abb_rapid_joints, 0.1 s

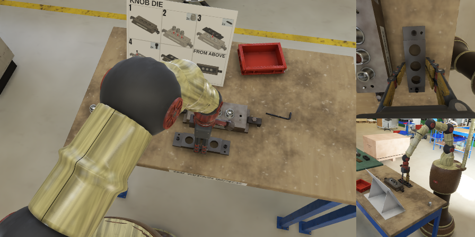R joints 24 13 56 82 1 30 -111, 504 -205 28, -1 1 -100, -100 7 1, 55. Torso joints 306. Base. Camera 89 -196 968, 47 8 -88, 13 -99 -2
MoveAbsJ [23.7,13.3,55.5,81.7,0.7,29.7,-110.5], vmax, fine, tool0;
g_MoveTo 55.3;
Set_torso [306.2];
Set_base [0.0,0.0,0.0];

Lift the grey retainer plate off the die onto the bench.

MoveAbsJ [23.8,13.7,56.0,81.2,0.7,29.2,-110.6], vmax, fine, tool0;
g_MoveTo 45.8;
Set_base [0.0,-0.1,0.0];
